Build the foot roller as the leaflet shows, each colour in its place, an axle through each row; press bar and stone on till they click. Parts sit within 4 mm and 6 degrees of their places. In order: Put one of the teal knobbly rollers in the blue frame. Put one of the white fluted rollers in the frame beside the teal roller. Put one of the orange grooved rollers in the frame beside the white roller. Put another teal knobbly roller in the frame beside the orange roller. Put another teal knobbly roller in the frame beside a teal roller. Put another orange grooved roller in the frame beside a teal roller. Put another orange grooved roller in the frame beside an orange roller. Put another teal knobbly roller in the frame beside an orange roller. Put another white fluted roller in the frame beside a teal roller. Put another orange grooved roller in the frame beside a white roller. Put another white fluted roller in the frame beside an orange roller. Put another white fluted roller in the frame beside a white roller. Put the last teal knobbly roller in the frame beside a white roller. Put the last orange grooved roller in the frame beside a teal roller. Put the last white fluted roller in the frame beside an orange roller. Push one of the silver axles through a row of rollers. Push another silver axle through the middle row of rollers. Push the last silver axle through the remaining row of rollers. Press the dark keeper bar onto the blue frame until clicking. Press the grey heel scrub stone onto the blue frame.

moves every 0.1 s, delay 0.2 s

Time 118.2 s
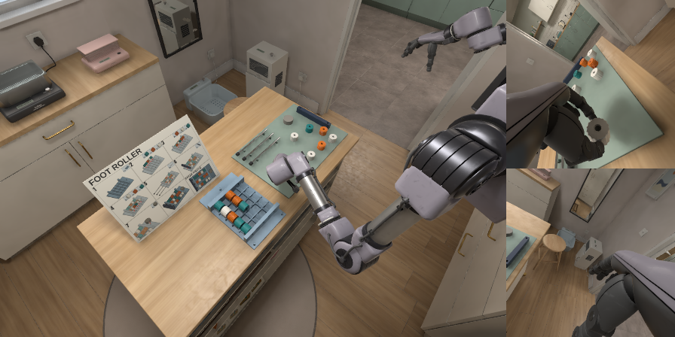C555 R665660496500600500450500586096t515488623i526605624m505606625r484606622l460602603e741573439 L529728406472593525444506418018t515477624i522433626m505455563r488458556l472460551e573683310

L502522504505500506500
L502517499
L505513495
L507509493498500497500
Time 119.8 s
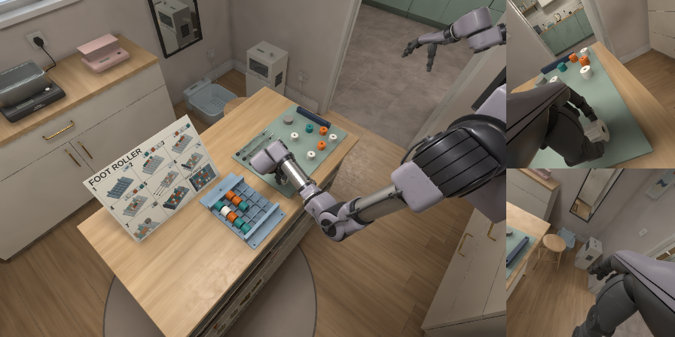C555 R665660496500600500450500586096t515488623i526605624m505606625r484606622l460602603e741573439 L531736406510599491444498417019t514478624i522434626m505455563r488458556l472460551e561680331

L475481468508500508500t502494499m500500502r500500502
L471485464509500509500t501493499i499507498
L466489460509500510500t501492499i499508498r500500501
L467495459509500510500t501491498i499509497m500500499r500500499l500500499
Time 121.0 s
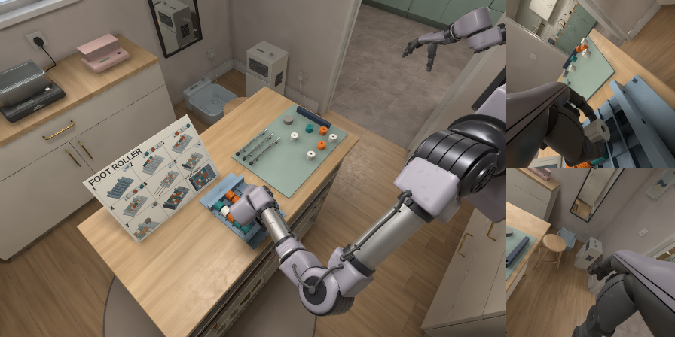C555 R664660496500600500450500586096t515488623i526605624m505606625r484606622l460602603e741573439 L499730370476595521444504417019t515478624i522433626m505456564r488458557l472460552e538654280

hold
hold
L502508500503501503500
L504515499505501506500
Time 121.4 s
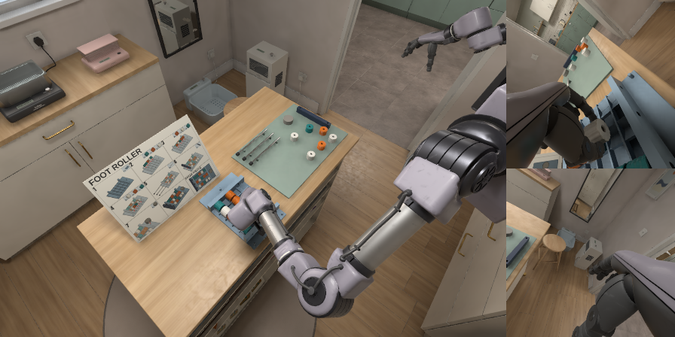C555 R665660496500600500450500586096t515488623i526605624m505606625r484606622l460602603e741573439 L498731369475594522444505417019t515478624i522433626m505456566r488459559l473461553e538653280

L504516498505501506500
L502510499
L501504498
L503501498498500498500
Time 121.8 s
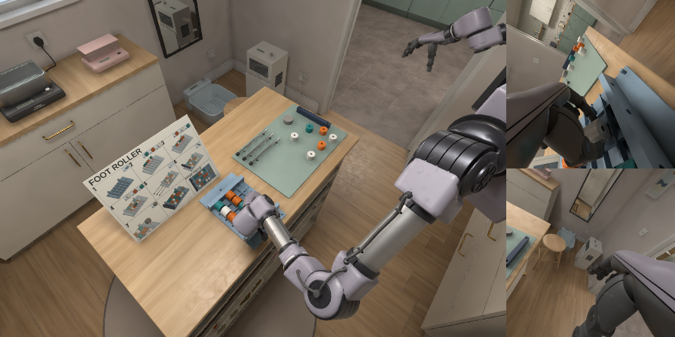C555 R665660496500600500450500586096t515488623i526605624m505606625r484606622l460602603e741573439 L499736369469591528443506418019t515478624i522433626m505456566r488459559l473461553e542657279

L501500500494500493500
L497501503490500489500
L495502504489500488500
L496503504490500489500
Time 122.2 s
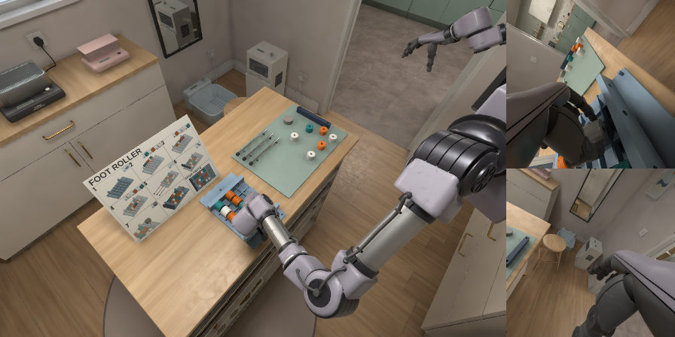C555 R665660496500600500450500586096t515488623i526605624m505606625r484606622l460602603e741573439 L499736369477595521443504418019t515478624i522433626m505456566r488459559l473461553e541658283

L497503503493500492500
L498503502496500496500
hold
L500501501
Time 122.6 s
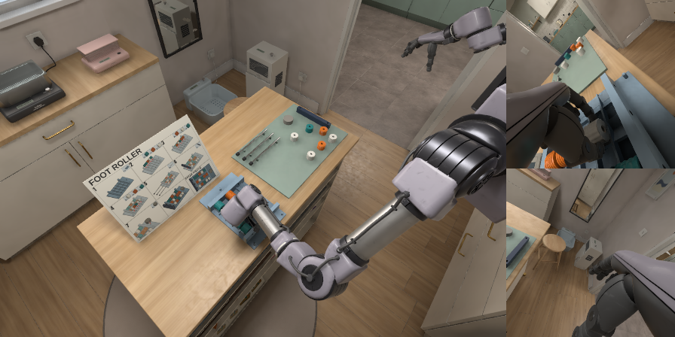C555 R664660496500600500450500586096t515488623i526605624m505606625r484606622l460602603e741573439 L498738369488599511443502418019t515478624i522433626m505456566r488459559l473461553e539662291

Lt501493499i499506498m500500501
Lt501492499i499507498m500499500
Lt501493499i499505499m500500499r500500499l500500499
Lt501498500i500501500m500500499r500500499l500500499
Lt500500499i500499500r500500501l500500501
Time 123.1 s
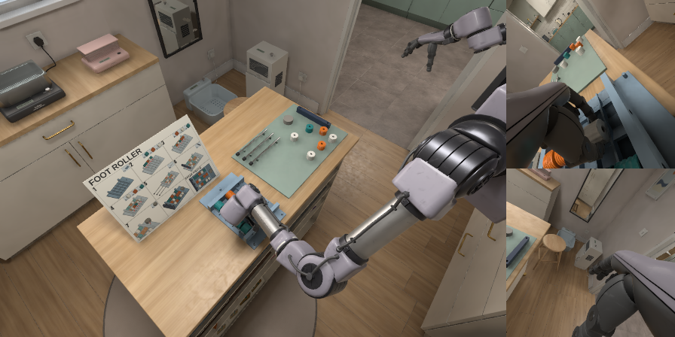C555 R664660496500600500450500586096t515488623i526605624m505606625r484606622l460602603e741573439 L498738370488599510444502418019t515479624i522434625m505456565r488459558l473461553e539662291

Lt500501500i500499500r500500501l500500501
Li500498500
Lt500501500
Lt500502500i500497500
Lt501506500i501492500m500501503r500501502l500501502
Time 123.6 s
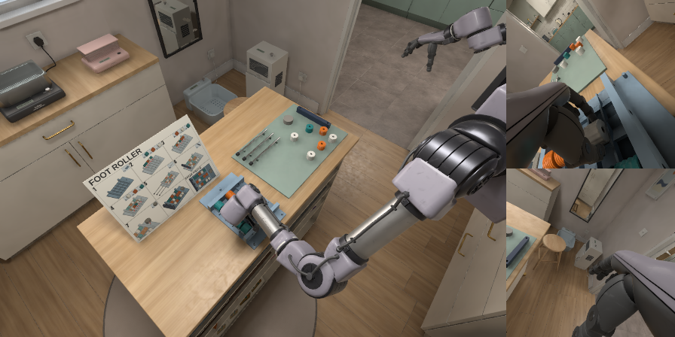C555 R665660496500600500450500586096t515488623i526605624m505606625r484606622l460602603e741573439 L498738370488599511444502418023t514481624i522432626m505456565r488459559l473461554e539662291

Lt501508500i501490500m500501506r500501504l500501503
Lt501505500m500500506r500501505l500501504
Lt500501500m500500505r500500504l500501503
Lr500500503l500500503
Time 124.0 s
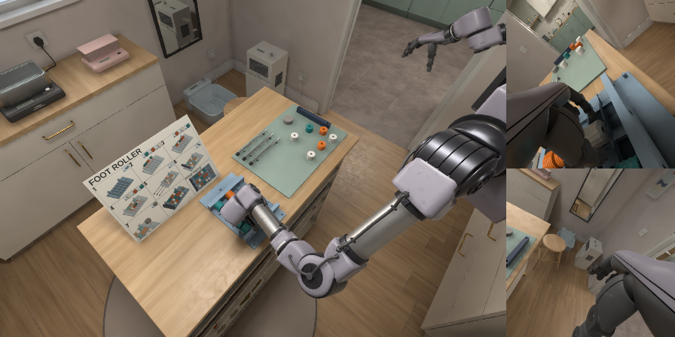C555 R665660496500600500450500586096t515488623i526605624m505606625r484606622l460602603e741573439 L498738370488599511444502418034t515488624i523422626m505457571r489460563l473462557e539662291

Lm500500502
Ll500500501
L500498500
L500486500
L501474502499500499500
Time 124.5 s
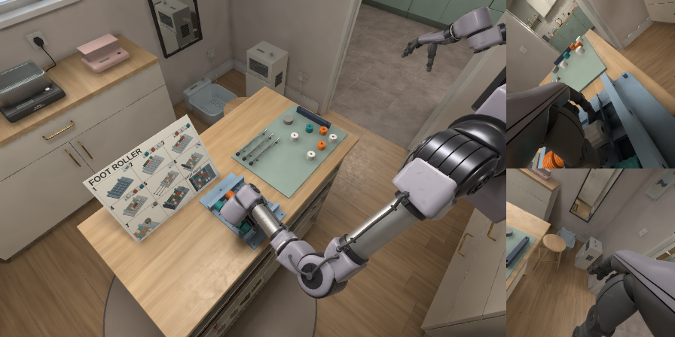C555 R665660496500600500450500586096t515488623i526605624m505606625r484606622l460602603e741573439 L498738370488599511444502418034t515487624i523421626m505457574r489460566l473462560e539662291

L511475515498500498500
L524486530497500496500
L536495544496500494500
L538498548494500494500
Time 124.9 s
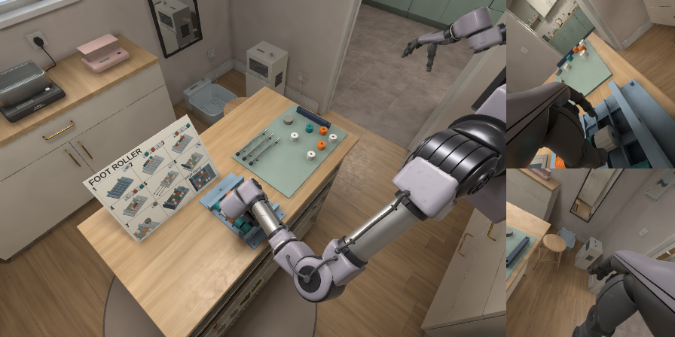C555 R664660496500600500450500586096t515488623i526605624m505606625r484606622l460602603e741573439 L501729373490599509444502417034t515487624i523421626m505457574r489460566l473462560e539662291

L540499551494499494500
L541500552494499494500
L541500552494500493500
L541499553494500493500
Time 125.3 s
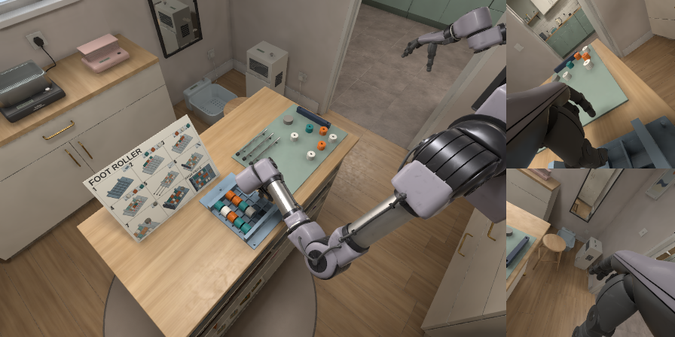C555 R665660496500600500450500586096t515488623i526605624m505606625r484606622l460602603e741573439 L517729393499600501444500417034t515487624i523421626m505457574r489460566l473462560e552677313

L542499553493500493500
L542500552493500493500
L541500551494500494500
L541500552494500494500
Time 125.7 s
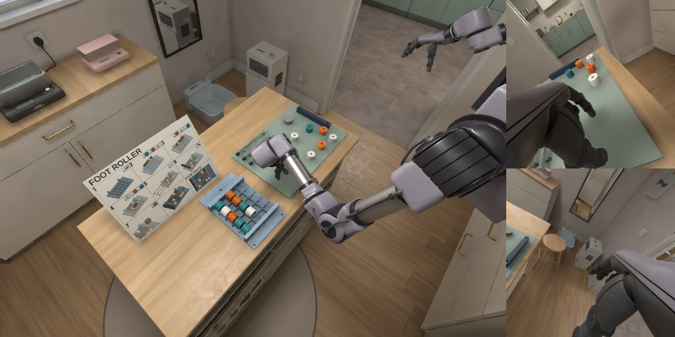C555 R665660496500600500450500586096t515488623i526605624m505606625r484606622l460602603e741573439 L535729414509599492444498417034t515487624i523421626m505457574r489460566l473462560e566680341

L542499552494500494500
L540499551494500494500
L538500548495500494500
L536500544495500494500
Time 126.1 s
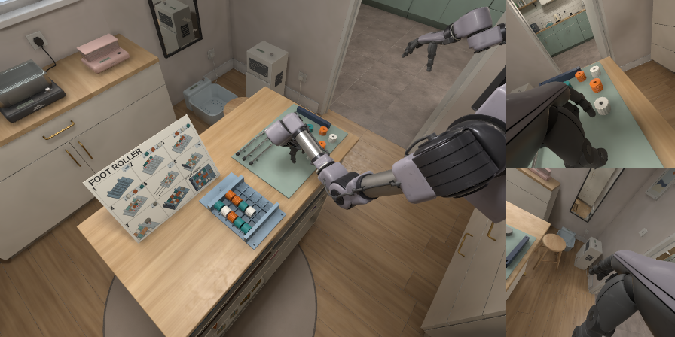C555 R665660496500600500450500586096t515488623i526605624m505606625r484606622l460602603e741573439 L552729435519597483444496417034t515487624i523421626m505457574r489460566l473462560e575674363

L532500539496500495500
L527500535497499496500
L523500529498499498500
L519500523
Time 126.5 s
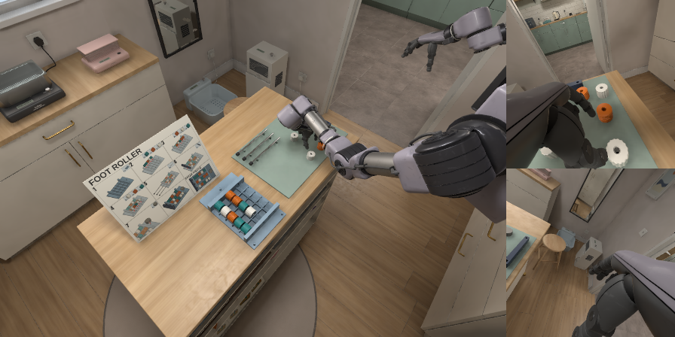C555 R665660496500600500450500586096t515488623i526605624m505606625r484606622l460602603e741573439 L567729453526593476443495418034t515487624i523421626m505457574r489460566l473462560e576662381

L512500513
L503500505
L500500500
hold
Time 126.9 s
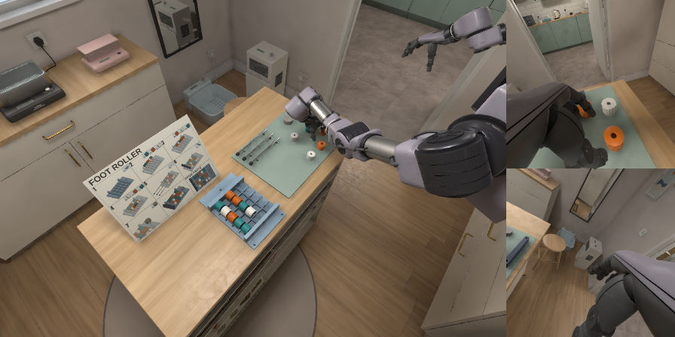C555 R665660496500600500450500586096t515488623i526605624m505606625r484606622l460602603e741573439 L573729461528593475444494417034t515487624i523421626m505457574r489460566l473462560e576655387

hold
hold
hold
L506507494500500499500
L511513489
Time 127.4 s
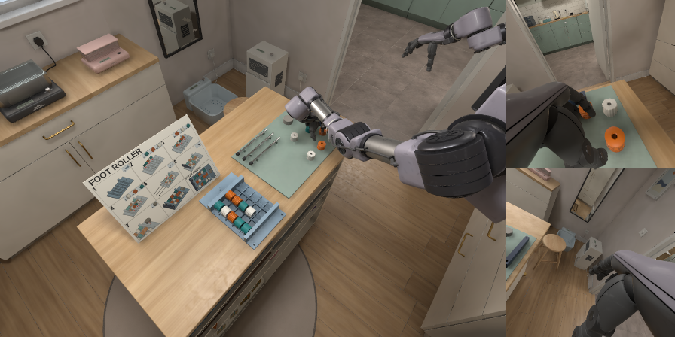C555 R665660496500600500450500586096t515488623i526605624m505606625r484606622l460602603e741573439 L573728461528593475444494417034t515487624i523421626m505457574r489460566l473462560e577656387

L513519488
L509519492500501500500
L504518496
L501516498
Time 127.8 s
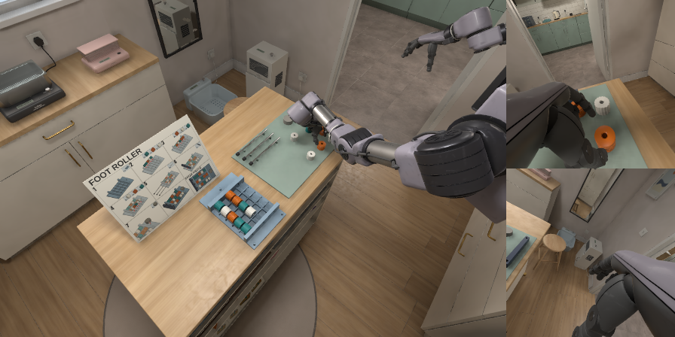C555 R665660496500600500450500586096t515488623i526605624m505606625r484606622l460602603e741573439 L578735457528592475444495418034t515487624i523421626m505457574r489460566l473462560e579659384

L499510500
hold
hold
L501500500
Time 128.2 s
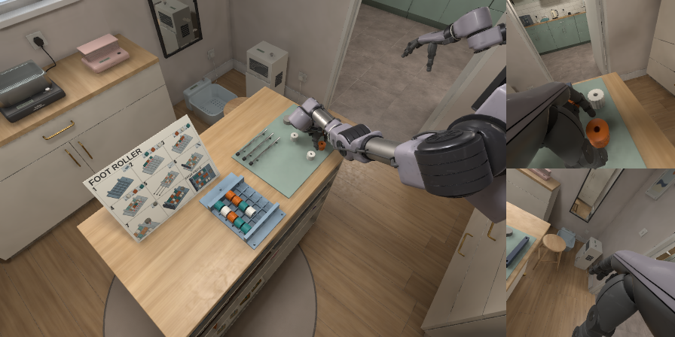C555 R665660496500600500450500586096t515488623i526605624m505606625r484606622l460602603e741573439 L578740456528592475443495418034t515487624i523421626m505457574r489460566l473462560e577656386

hold
Lt500498500i500502500
Lt500495500i500505500
Lt500491500i499508500
